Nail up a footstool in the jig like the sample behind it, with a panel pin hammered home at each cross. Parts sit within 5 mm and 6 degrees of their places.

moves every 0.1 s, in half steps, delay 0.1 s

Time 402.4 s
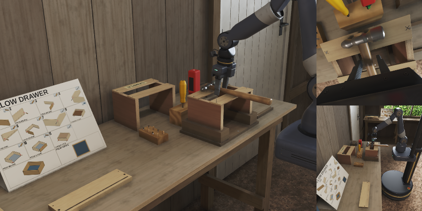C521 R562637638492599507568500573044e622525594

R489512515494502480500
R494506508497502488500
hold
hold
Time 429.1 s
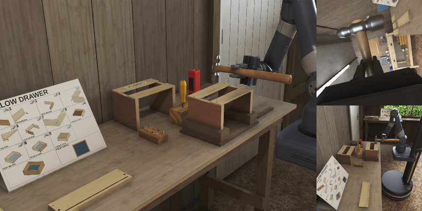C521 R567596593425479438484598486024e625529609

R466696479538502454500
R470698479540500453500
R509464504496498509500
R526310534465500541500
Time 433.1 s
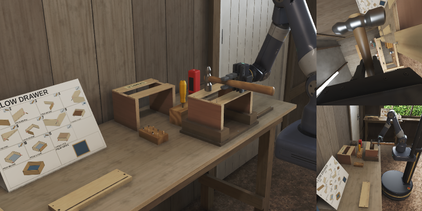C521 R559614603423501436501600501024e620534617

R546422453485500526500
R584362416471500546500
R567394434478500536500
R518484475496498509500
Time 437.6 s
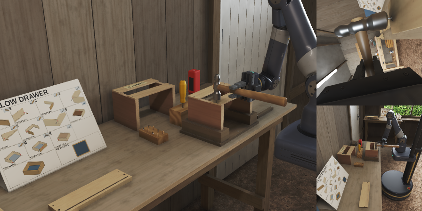C521 R568604591424484437485599492024e624530611

R488562492511500485500
R456724470545502446500
R473662478532500460500
R520402514483500523500
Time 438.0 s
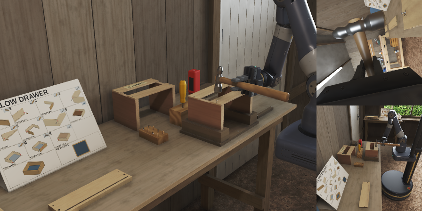C521 R565621589423501437499600503024e616536618

R543284531457500548500
R536358517471498533500
R498526495503500493500
R461694475538502452500
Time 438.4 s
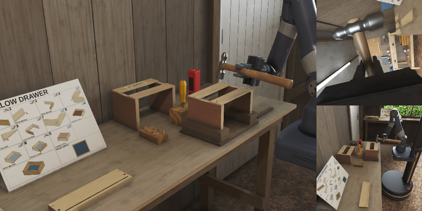C521 R570597592425477438480597487024e625529611

R465692475539500454500
R509464504493498510500
R538292531458500546500
R536338522467498537500
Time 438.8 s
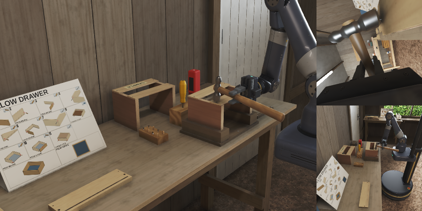C521 R565618589423497436495600501025e618535618

R507488499496500503500
R467662480532502460500
R461720470545500446500
R499516497504500497500
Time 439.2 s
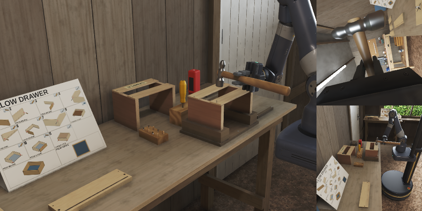C521 R565621589423501436499600502024e614538620

R529316536465502541500
R492384563482500518500
R436546574517498477500
R439578555519500474500
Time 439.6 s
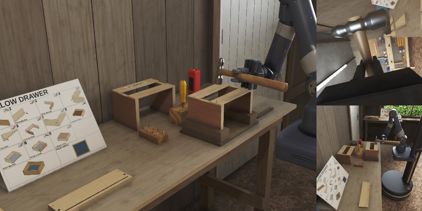C521 R566605595424487437488599494024e623531613

R479526521509502491500
R499498502504502500500
hold
hold
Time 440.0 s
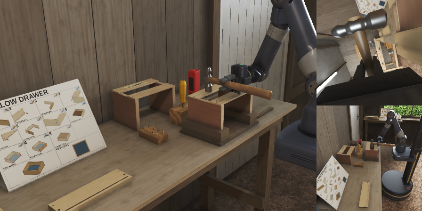C521 R557615602423502436500600503024e619534616

hold
R542428458484500525500
R577370421468500544500
R561402441476500533500
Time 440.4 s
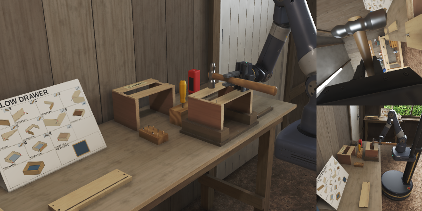C521 R563606596423488437489599494024e620533615

R517488477495498506500
R474638481527498466500
R457740469550500442500
R492568489517500484500
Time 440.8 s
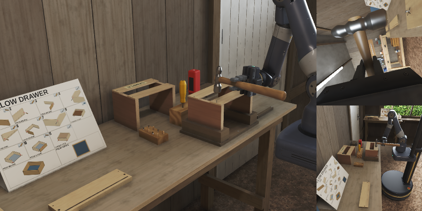C521 R564618588423498436497600500024e619533615

R534326523468500540500
R544300528459498545500
R523418508483498521500
R479598488517502477500
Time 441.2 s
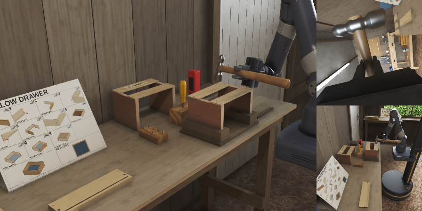C521 R568598591425478437481597488024e624530611

R454740467548502441500
R479620483525500470500
R528360520474500532500
R546288529455498547500
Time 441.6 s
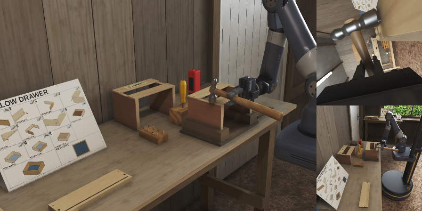C521 R563620588423501437499600503024e613538618

R529384514
R488560492512500488500
R456724470545502446500
R473660478533500463500
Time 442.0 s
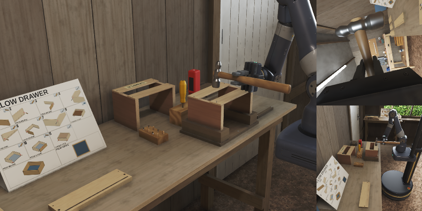C521 R565612589423492437493600496024e621531613

R519408511484500524500
R543284531457500548500
R533358518473498534500
R497524496503500495500
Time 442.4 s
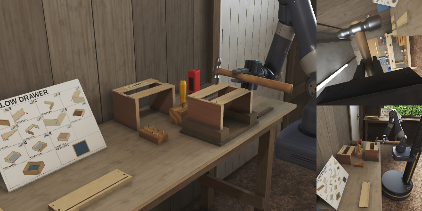C521 R568599590425479437482598489024e622531612

R461696475538502452500
R466696473540500453500
R509462504493500510500
R541288530458500551500
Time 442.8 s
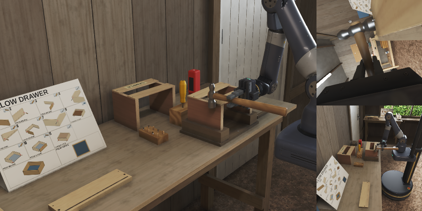C521 R563626587423506436504600505024e612538619

R539332521470500544500
R504490500497500505500
R466664479531500462500
R459722470545500446500
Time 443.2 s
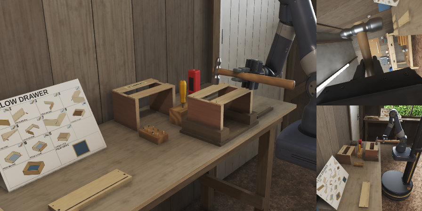C521 R566607589423486437488599492024e622531612

R497520496506498496500
R538298527465500550500
R543312525469500547500
R516448503490500515500
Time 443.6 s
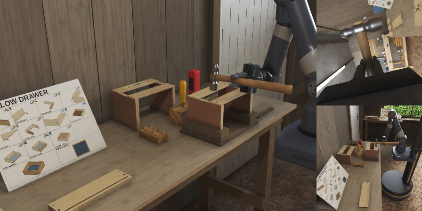C521 R567602590424482437484598490024e620532614

R472630484523500471500
R455738470547500443500
R489568490515500483500
R532326526470500541500
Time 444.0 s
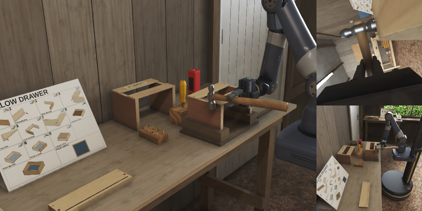C521 R562629586423508436506600505024e612539619

R511348561480500533500
R451524581515498487500
R440580567521500475500
R473536529
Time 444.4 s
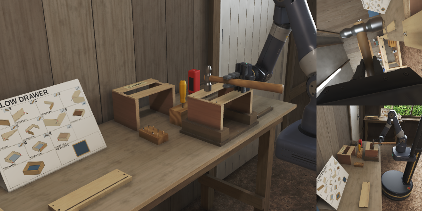C521 R558614600424499435498600501024e620533615

hold
hold
hold
hold
R510502536512502494500
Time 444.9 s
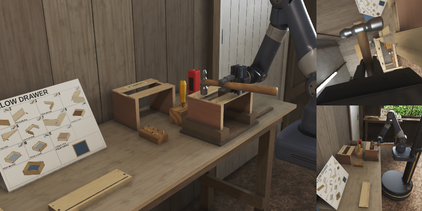C521 R557616601423502436500600503024e618534617

R518504570522502486500
R519504582526504483500
R516506578526504483500
R514510573526504483500
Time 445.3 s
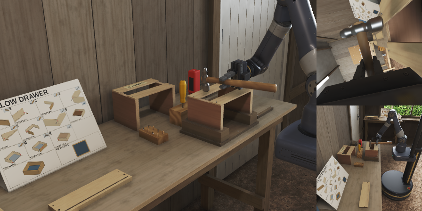C521 R559617613423517438510598515024e624532616

R513512566526504483500
R513514557526504483500
R511514547526502483500
R509516537526502483500
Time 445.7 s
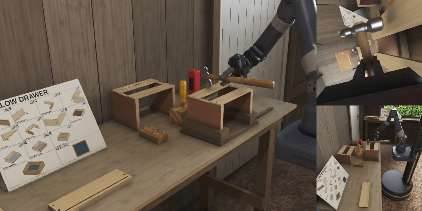C521 R562620628425538446524592532024e629530614

R505514527526504483500
R505512513526504483500
R505510504524502483500
R502508501524502483500
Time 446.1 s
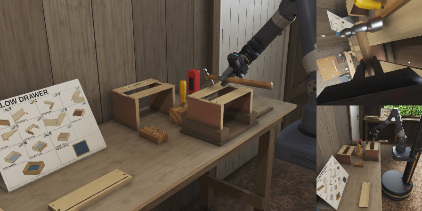C521 R563624634431558456537580548024e630527609

R502508501526504483500
R502510501526504483500
R504510502526502483500
R504512502525502481500
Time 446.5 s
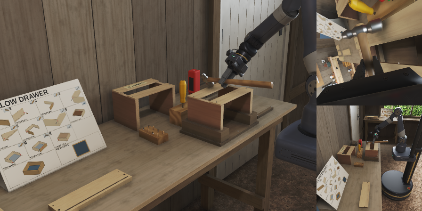C521 R563627635439574470548564560024e631524601

R504512502525504481500
R504512502524504483500
R504512502524502483500
R503514504522502482500
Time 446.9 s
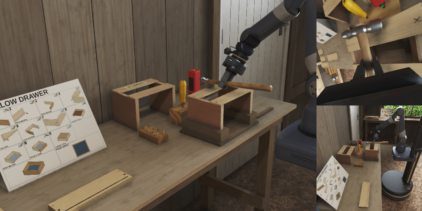C521 R564630635450586487558544569024e632522594

R503516504522504482500
R503516504522504482500
R505514503523504480500
R505514504525504481500
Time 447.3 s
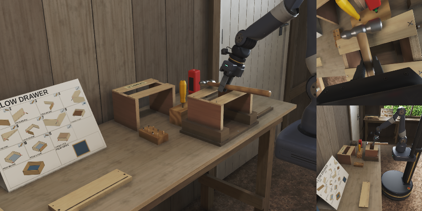C521 R564634636463593504564522574024e631522591

R503514504521502483500
R502512501511500490500
R502510501504500497500
R502508501
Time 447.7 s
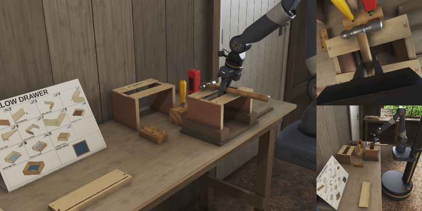C521 R564637636474595519567503575024e628522589

hold
R502504501
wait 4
R500506500498500499519
hold
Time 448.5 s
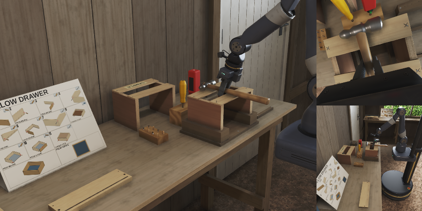C521 R564638636474595519567503575024e628522590

hold
hold
hold
hold
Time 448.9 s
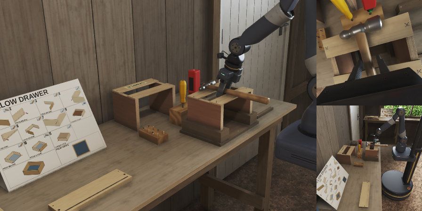C521 R564639636475595519567503575043e627522590

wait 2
R497492505496502494500
R490486511493502488500
R484484515488502483500
R483486516487502481500
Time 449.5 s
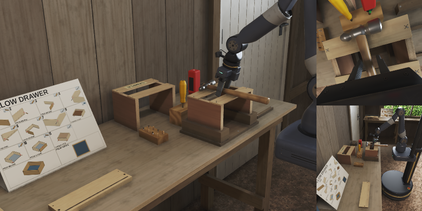C521 R563637637479596516567502574043e626523591

R485490517486502478500
R483494516485500480500
R484498515488500483500
R490500511491502487500
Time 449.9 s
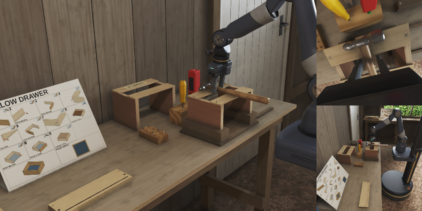C521 R559635641495600506568499573043e618527597

R496498505495502491500
R499498502
hold
hold
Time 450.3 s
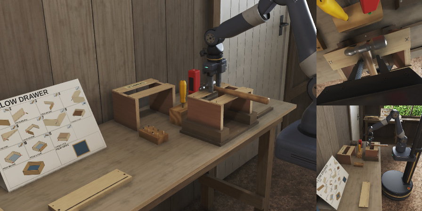C521 R557635643502600502569497573043e614529600

hold
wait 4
R502498501500500500460
R502498501500500500460
R503500499500500500460
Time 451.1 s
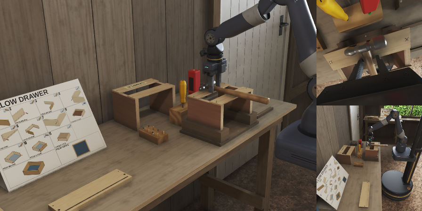C521 R557635643502600502569497573036e614529600

R503500499
hold
hold
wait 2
R503478499499500502500
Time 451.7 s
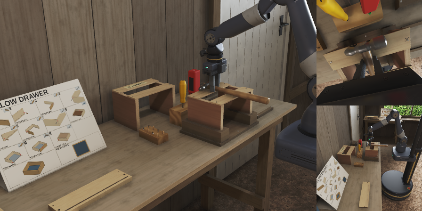C521 R557635643502600502569497573024e614529600

R501460494496502505500
R499458484489506515500
R498466472481508522500
R498474468479510525500
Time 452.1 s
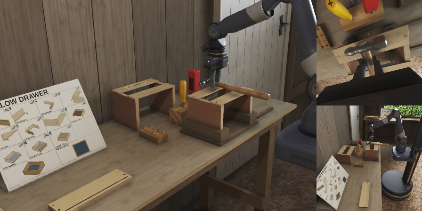C521 R557629640494600496571507570024e617527598

R498480466478510527500
R498482466476510526500
R498484466476510526500
R496484467478510527500
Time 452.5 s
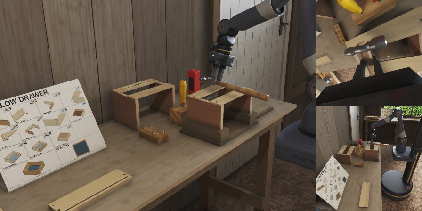C521 R556625632474594480572533561024e624524596

R498484466478510527500
R498486466478510527500
R498488466477510529500
R498490468479510530500
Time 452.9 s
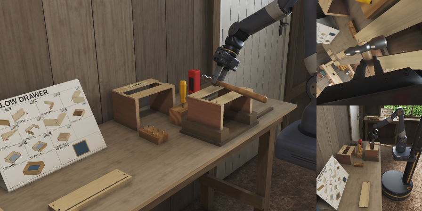C521 R555622625453582468566557548024e629523595

R498490468480510528500
R498490468480510528500
R498490466481510531500
R500490467483510532500
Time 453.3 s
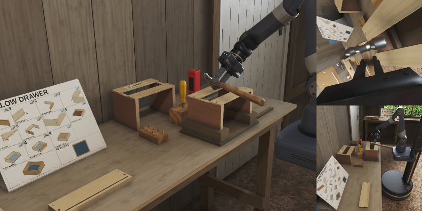C521 R554621617431561460553579531024e631523595

R499490469483510532500
R499490471483510532500
R499488471485510533500
R499486469485510533500
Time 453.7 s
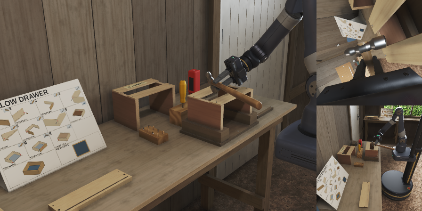C521 R554619611418541460536591519024e630523598

R501486470485510533500
R500488471486510533500
R502488472487510532500
R501488474486508529500
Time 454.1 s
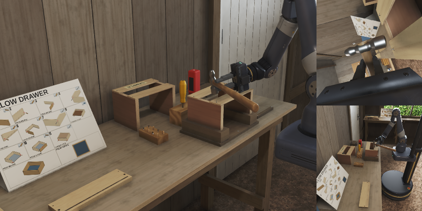C521 R554616604407512465511599505024e623528606

R503488479489506523500
R503494488493504514500
hold
R501498498
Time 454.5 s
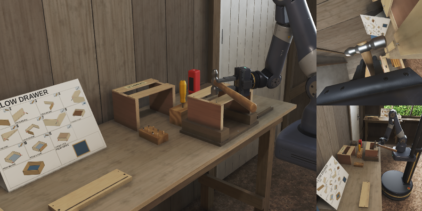C521 R554615601405500468500600500024e618531610

hold
hold
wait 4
R531422499489500532500
R556358498480500557500
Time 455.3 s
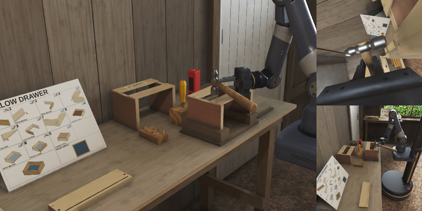C521 R554615601405500468500600500024e618532610

R545396499487500542500
R511488496498498510500
R462644491513500458500
R443734484523500429500
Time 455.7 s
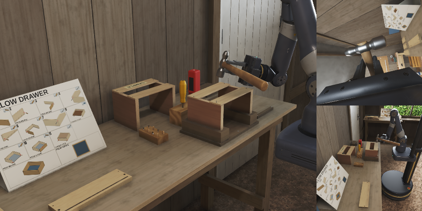C521 R561598600409473469475596491024e622530610

R491544496504500486500
R548322516482500551500
R554318512480498552500
R520450494493500514500
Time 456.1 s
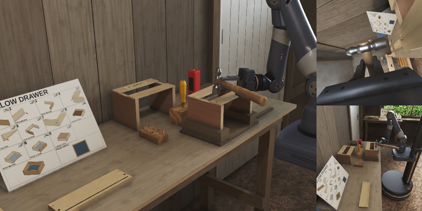C521 R559605600407480469481598494024e618532613

R464638487512502457500
R443732484524500427500
R490542498504498486500
R546320515481500553500
